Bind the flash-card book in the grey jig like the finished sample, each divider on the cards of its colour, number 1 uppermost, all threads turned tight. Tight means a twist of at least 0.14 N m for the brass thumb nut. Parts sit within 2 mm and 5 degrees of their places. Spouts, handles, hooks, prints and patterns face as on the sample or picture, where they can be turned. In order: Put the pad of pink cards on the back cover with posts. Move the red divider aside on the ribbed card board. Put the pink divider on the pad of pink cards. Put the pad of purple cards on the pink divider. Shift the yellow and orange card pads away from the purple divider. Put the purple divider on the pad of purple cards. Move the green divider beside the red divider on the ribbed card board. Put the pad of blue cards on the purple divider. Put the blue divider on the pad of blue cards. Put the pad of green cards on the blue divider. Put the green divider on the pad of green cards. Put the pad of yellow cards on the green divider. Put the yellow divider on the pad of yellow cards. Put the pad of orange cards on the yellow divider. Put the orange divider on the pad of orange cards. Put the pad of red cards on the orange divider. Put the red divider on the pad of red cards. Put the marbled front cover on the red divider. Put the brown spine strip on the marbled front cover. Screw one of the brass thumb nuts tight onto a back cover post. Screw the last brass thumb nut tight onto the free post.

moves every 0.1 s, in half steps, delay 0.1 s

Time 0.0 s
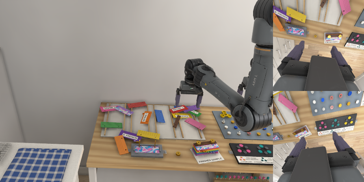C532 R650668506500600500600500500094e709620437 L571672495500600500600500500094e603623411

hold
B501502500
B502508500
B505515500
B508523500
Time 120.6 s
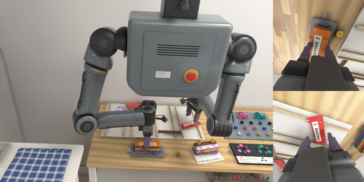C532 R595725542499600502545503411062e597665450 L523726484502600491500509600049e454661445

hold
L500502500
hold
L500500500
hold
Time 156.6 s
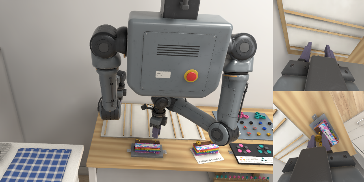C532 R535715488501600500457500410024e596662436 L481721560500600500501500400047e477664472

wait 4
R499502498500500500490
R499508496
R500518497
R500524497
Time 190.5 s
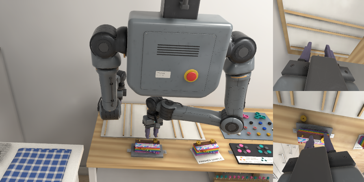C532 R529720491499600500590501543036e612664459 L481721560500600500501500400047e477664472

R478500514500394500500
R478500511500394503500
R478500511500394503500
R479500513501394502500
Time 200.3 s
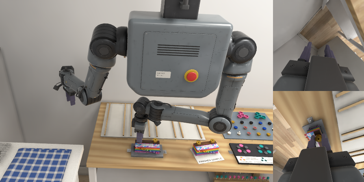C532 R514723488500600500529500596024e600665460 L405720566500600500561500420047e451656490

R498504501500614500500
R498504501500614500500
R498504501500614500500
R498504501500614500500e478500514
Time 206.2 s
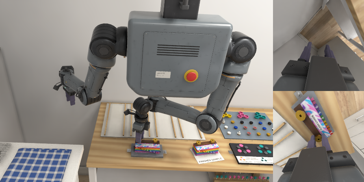C532 R514723488500600500458500409024e589665458 L404720566500600500561500420047e451656490

R500500500500592500500
R500500500500604500500
R500500500500610500500
R500500500500612500500
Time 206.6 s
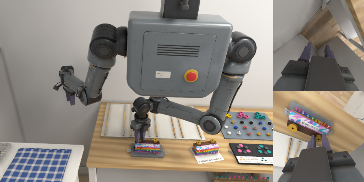C532 R514723488500600500409500459024e593665458 L404720566500600500561500420047e451656490

R500500500500612500500
R500500500501612502500
R500500500501612502500
R500500500500614500500
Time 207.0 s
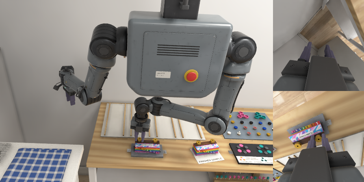C532 R514723488500600500405500532024e597665458 L404720566500600500561500420047e451656490

R500500500500614500500
R500500500501612502500
R500500500501612502500
R500500500500612500500
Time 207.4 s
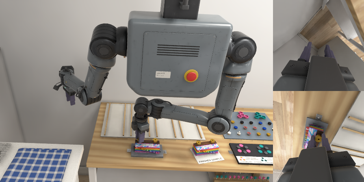C532 R514723488500600500463500593024e599665459 L404720566500600500561500420047e451656490

R498500501500612500500
R498500501501612502500
R498500501501612502500
R500500500500612500500
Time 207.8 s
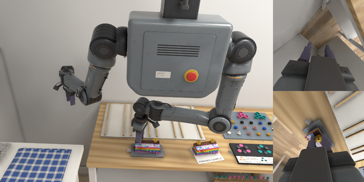C532 R514723488500600500546500589024e600665460 L404720566500600500561500420047e451656490

R500500500500612500500
R500500500501612502500
R498500501500612500500
R498500501500612500500
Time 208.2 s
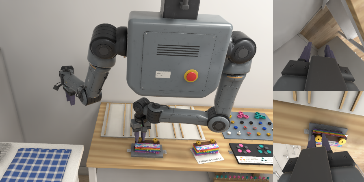C532 R514724488500600500599500513024e598665463 L404720566500600500561500420047e451656490

R500500500500612500500
R500500500500612500500
R500500500500586500500
R500500500500540500500
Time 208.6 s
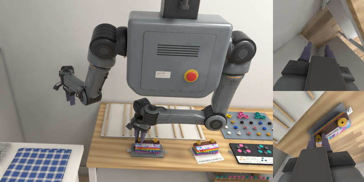C532 R514724488500600500576500435024e594665465 L404720566500600500561500420047e451656490

hold
hold
R500500500500522500510
R500500500500542500500
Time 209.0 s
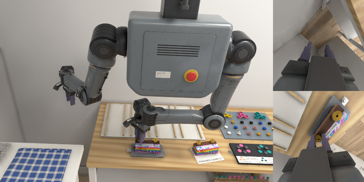C532 R514724488500600500568500427024e593665466 L404720566500600500561500420047e451656490

R500500500500532500500
hold
R500500500500494500500
R500500500500478500500
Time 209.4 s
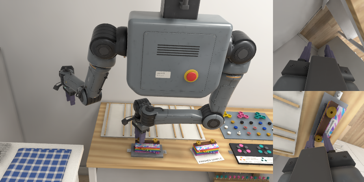C532 R514724488500600500553500415034e593665466 L404720566500600500561500420047e451656490

R500500500500448500500
R500500500500416500500
R500500500500398500500
R500500500500392500500
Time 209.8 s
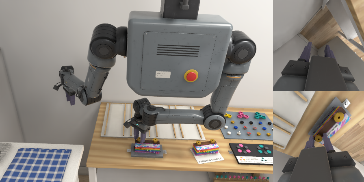C532 R514724488500600500581500441034e595665465 L404720566500600500561500420047e451656490

R500498500500388500500
R500500500500388500500
R500500500500388500500
R500500500500388500500
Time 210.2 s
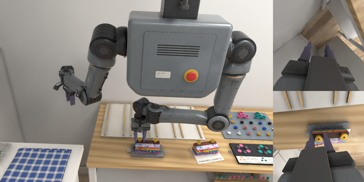C532 R514723488500600501595500532034e599665462 L404720566500600500561500420047e451656490

R500500500500388500500
R500500500499388498500
R500500500499388498500
R500500500500388500500
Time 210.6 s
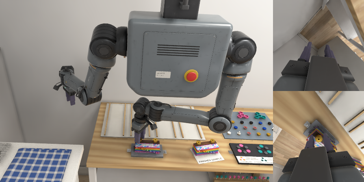C532 R514723488500600501548499588034e600665460 L404720566500600500561500420047e451656490

R500500500500388500500
R500500500500388500500
R500500500499388498500
R500500500499388498500
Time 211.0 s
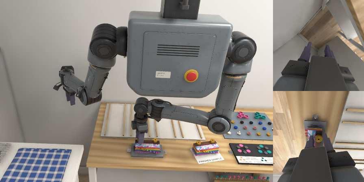C532 R514723488500600501465499594034e599665459 L404720566500600500561500420047e451656490

R500500500500388500500
R500500500500388500500
R500500500499388498500e487500498
R499500498499388498500
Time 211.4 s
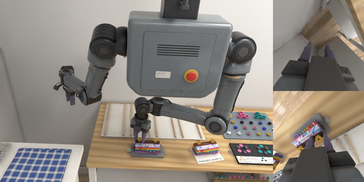C532 R514723488500600501406500534034e596665458 L404720566500600500561500420047e451656490

R499500498500388500500
R500500500500386500500
R501500502500388500500
R500500500500394500480
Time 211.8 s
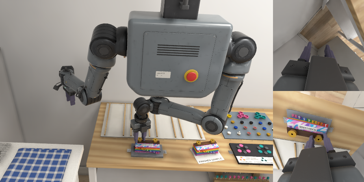C532 R514723488500600501413501451034e593665458 L404720566500600500561500420047e451656490

R500500500499416498500
R498500501499444498500e487498498
R499500498500474500500
R502500499500504500500
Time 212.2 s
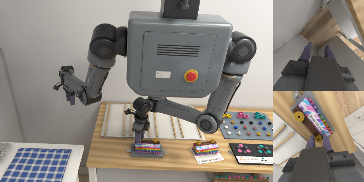C532 R514723488500600500459500409024e588665458 L404720566500600500561500420047e451656490

R501500502500540500500
R500500500500572500500
R500500500500594500500
R500500500500606500500
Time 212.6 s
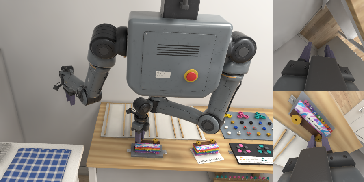C532 R514723488500600500430500428024e592665458 L404720566500600500561500420047e451656490

R500500500501612502500
R500500500501612502500
R500500500500612500500
R499500498500612500500
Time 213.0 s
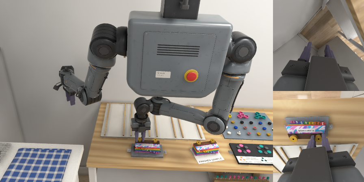C532 R514724488500600500400500505024e596665458 L404720566500600500561500420047e451656490

R499500498500612500500
R499500498500612500500
R499500498501612502500
R499500498501614502500
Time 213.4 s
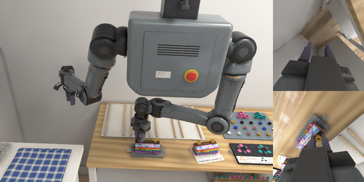C532 R514724488501600500439500579024e599665459 L404720566500600500561500420047e451656490

R497500500498612501500
R498500501500612503500
R498498501501612502500
R498498501500612500500
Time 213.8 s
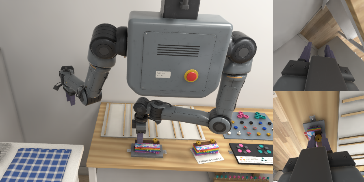C532 R514724488500600500509500600024e600665460 L404720566500600500561500420047e451656490

R498498501500612500500
R498498501500612500500
R498498501500612500500
R498498501500612500500
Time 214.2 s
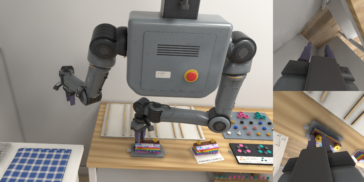C532 R514724488500600500587500549024e598665462 L404720566500600500561500420047e451656490

R498498501502612499500
R498498501502612499500
R500500503501614502500
R501500502501610502511
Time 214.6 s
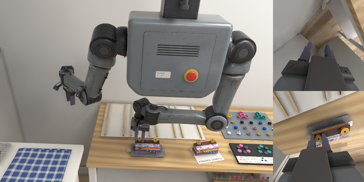C532 R514724488500600500594500466024e595665464 L404720566500600500561500420047e451656490

R501500502500592500500
R501500502500572500500
R500500500500540500500
hold
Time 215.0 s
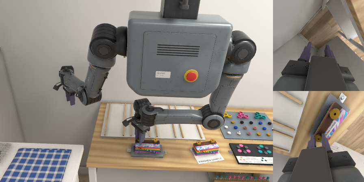C532 R514724488500600500555500417026e592665466 L404720566500600500561500420047e451656490

R500500500
hold
hold
hold
R500500500500502500500
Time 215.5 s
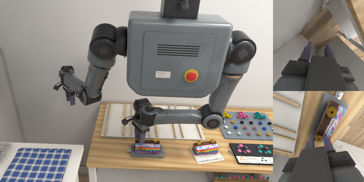C532 R514724488500600500554500416035e592665466 L404720566500600500561500420047e451656490

hold
R500500500500496500500
R500500500500486500500
R500500500500458500500
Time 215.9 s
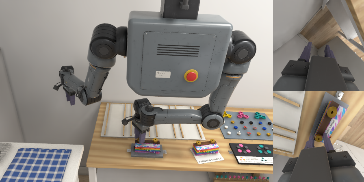C532 R514724488500600500557500418035e592665466 L404720566500600500561500420047e451656490

R500500500500426500500
R500500500500404500500
R500500500500392500500
R500500500500388500500
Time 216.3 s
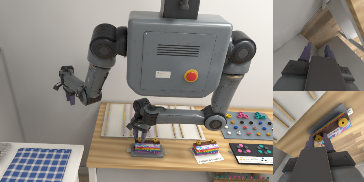C532 R514724488500600500596500473035e596665464 L404720566500600500561500420047e451656490

R500498500500388500500
R500500500500388500500
R500500500500388500500
R500500500500388500500
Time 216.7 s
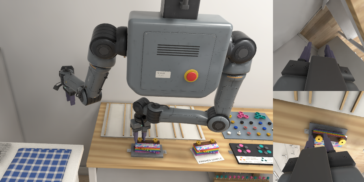C532 R514723488500600500589500546035e598665462 L404720566500600500561500420047e451656490

R500500500500388500500
R500500500500388500500
R500500500500388500500
R500500500500388500500
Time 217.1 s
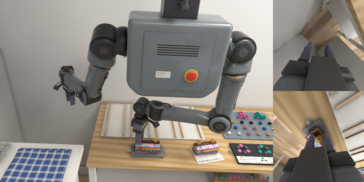C532 R514723488500600501524499597035e600665460 L404720566500600500561500420047e451656490

R500500500500388500500
R500500500499388498500
R500500500499388498500
R500500500500386500500
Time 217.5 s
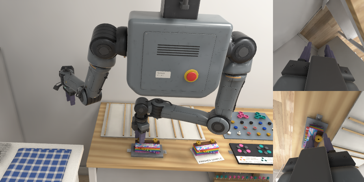C532 R514723488500600500434500575035e598665458 L404720566500600500561500420047e451656490

R500500500500386500500
R500500500500388500500e490500498
R500500500500388500500
R500500500500388500500
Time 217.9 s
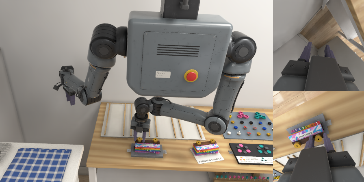C532 R514724488500600500400500509035e596665458 L404720566500600500561500420047e451656490

R500500500500388500500
R500500500499388498500
R500498500499392498480
R499500498500410500500
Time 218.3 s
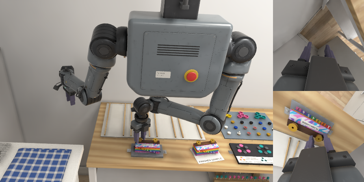C532 R514723488500600500435500424035e590665458 L404720566500600500561500420047e451656490

R500500500500432500500
R501500502500464500500e501500502
R500500500500496500500
R502500499500532500500
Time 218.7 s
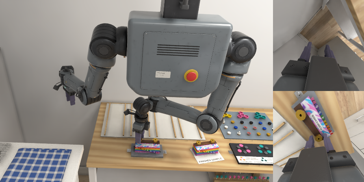C532 R514723488500600500462500407035e589665458 L404720566500600500561500420047e451656490

R500500500500562500500
R500500500500588500500
R500500500500604500500
R500500500500610500500
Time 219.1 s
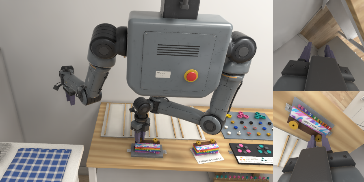C532 R514723488500600500421500439024e592665458 L404720566500600500561500420047e451656490

R500500500501612502500
R500500500501614502500
R500500500500614500500
R500500500500612500500
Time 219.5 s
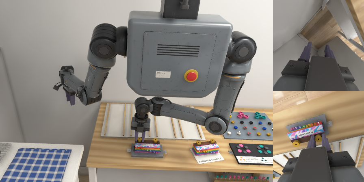C532 R514723488500600500402500520024e597665458 L404720566500600500561500420047e451656490

R500500500500612500500
R500500500500612500500
R500500500500612500500
R500500500500612500500
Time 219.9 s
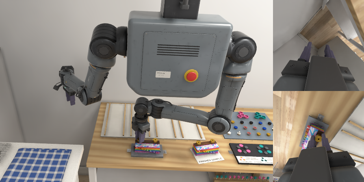C532 R514724488500600500451500587024e599665459 L404720566500600500561500420047e451656490

R498500501500612500500
R498500501500612500500
R498500501501612502500
R498500501501614502500
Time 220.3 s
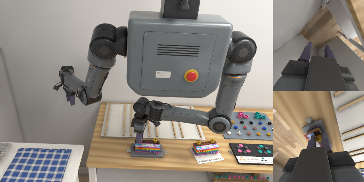C532 R514724488500600500544500590024e600665461 L404720566500600500561500420047e451656490

R498500501500614500500
R498498501500612500500
R498498501501612502500
R498498501501612502500
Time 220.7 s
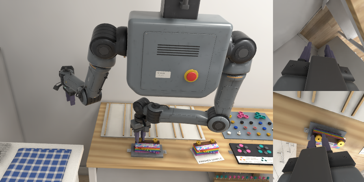C532 R514724488500600500597500525024e598665463 L404720566500600500561500420047e451656490

R498498501500612500500
R498500501500612500500
R500500500500610500510
R500498500500598500500
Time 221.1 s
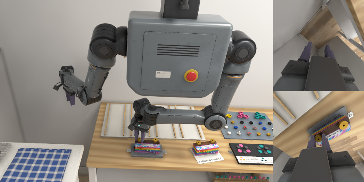C532 R514724488500600500588500453024e595665465 L404720566500600500561500420047e451656490

R500498500500582500500
R500500500501550502500
R500500500500520500500
hold
